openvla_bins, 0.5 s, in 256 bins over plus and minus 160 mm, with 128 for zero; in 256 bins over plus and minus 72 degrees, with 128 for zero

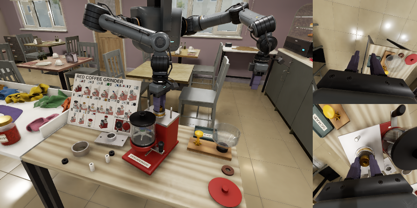R 14 14 775, -1 88 47, -63 36 -69, 28. L 508 -96 865, -1 88 47, -30 45 -84, 34. Base. Camera 1344, 1 -88 -47

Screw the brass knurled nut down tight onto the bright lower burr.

128 128 128 126 217 176 54 128 128 128 128 128 128 91 128 128 128
